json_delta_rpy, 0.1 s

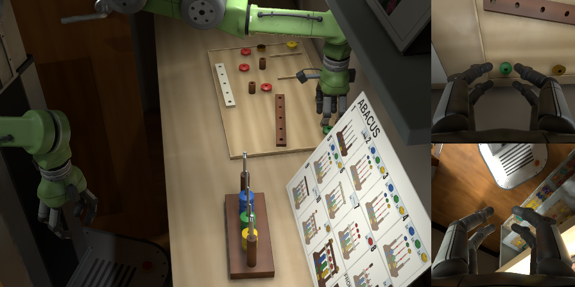R 169 -185 64, 0 0 -100, 46 89 0, 30, tips 18 -23 146, 18 23 147, -18 23 147, -18 -23 147. L 638 295 72, -1 -1 -100, -32 95 0, 35, tips 18 26 147, 18 -26 146, -18 -26 146, -18 26 146. Base. Camera 721 -855 982, -24 71 -66, 96 29 -4

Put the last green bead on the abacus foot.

{"right": {"grip": 0.24}, "left": {"position": {"x": -0.5, "y": 0.9, "z": -3.1}, "rotation": {"roll": -0.1, "pitch": -0.1, "yaw": 0.2}}}
